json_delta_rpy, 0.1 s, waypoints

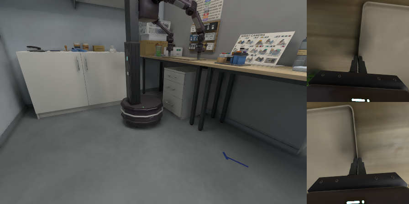R 577 -273 769, 0 0 -100, 1 -100 0, 3. L 572 284 769, -1 0 -100, 1 -100 0, 3. Base. Camera -662 -1427 868, 46 81 -37, 87 -49 2

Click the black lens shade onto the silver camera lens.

{"right": {"position": {"x": 0.2, "y": 0.3, "z": 0.5}, "rotation": {"roll": 0.1, "pitch": -0.3, "yaw": -0.5}, "grip": 0.00}, "left": {"position": {"x": -0.1, "y": -0.3, "z": 0.5}, "rotation": {"roll": -0.1, "pitch": -0.5, "yaw": -0.3}, "grip": 0.00}, "base": {"forward": 0.7, "left": 0.0, "turn_left": 0.0}}
